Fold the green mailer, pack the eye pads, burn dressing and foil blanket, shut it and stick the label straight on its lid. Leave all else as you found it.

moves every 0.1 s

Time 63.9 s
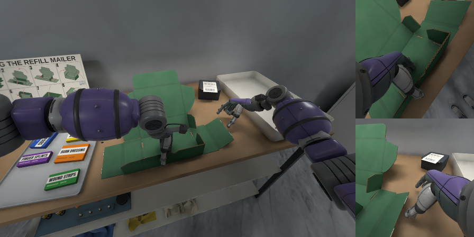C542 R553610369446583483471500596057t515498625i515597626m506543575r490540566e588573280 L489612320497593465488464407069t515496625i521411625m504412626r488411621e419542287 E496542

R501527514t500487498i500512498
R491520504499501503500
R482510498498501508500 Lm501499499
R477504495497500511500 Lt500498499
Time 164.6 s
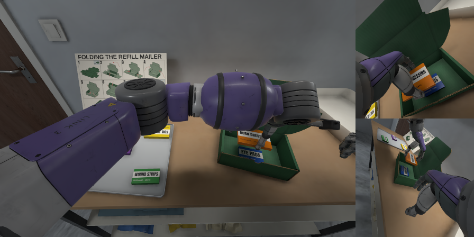C542 R626586298493600506425491565064t515507624i521586626m504586626r487588621e624540214 L565591324499600497474497404070t515497625i521412625m504412625r488412621e485543302 E514542

L513532501
L502538502
L500538501
L500532500
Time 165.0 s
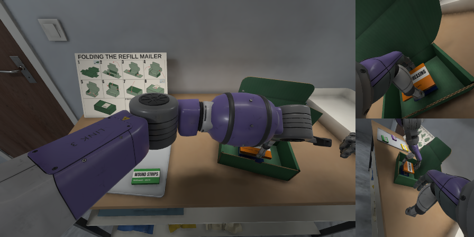C542 R626586298493600506425491565064t515507624i521586626m504586626r487588621e624540214 L571605325499600498472498404070t515497625i521412625m504412625r488412621e489551299 E514542

L500522500
L499512500
hold
hold
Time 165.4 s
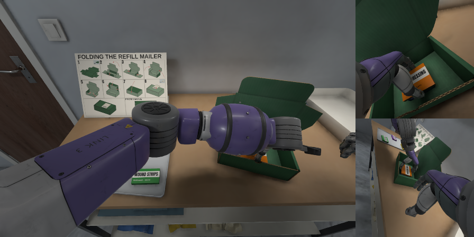C542 R626586298493600506425491565064t515507624i521586626m504586626r487588621e624540214 L571611325500600498472498404070t515497625i521412625m504412625r488412621e489554298 E514542

hold
Lt501486500i499508500m501503500
L500500500t500495500i500503500m500501500r500501500
Lt500501500i500499500m500499500r500499500
Lt500501500i500499500m500499500r500498500
Lt500501500i500498500m500498500r500497500
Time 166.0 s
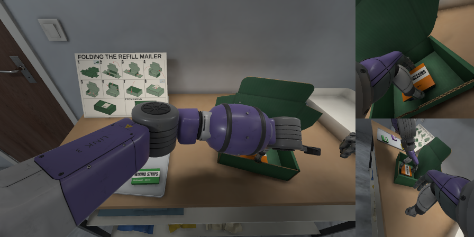C542 R626586298493600506425491565064t515507624i521586626m504586626r487588621e624540214 L571611325500600498472498404073t516499624i521411625m504410626r488411621e488554298 E514542

Lt500502500i500498500m500497500r500497500
Lt500505500i500493500m500493500r500493500
Lt500506500i500492500m500493500r500493500
Lt500503500
